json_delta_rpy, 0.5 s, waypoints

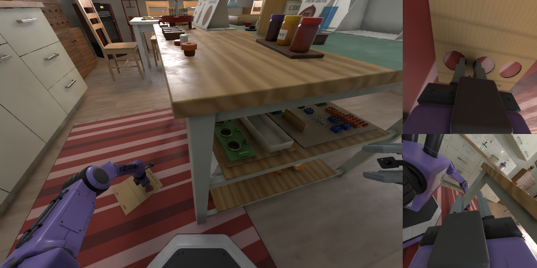R 258 -292 695, 0 100 1, 71 0 70, 34. L 544 364 19, 0 0 -100, 70 71 0, 23. Base. Camera 132 -1 881, 72 0 -69, 0 -100 0

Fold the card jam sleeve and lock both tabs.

{"right": {"position": {"x": 0.0, "y": 0.0, "z": -0.1}}, "left": {"position": {"x": -0.2, "y": -0.3, "z": 15.7}, "grip": 0.19}}
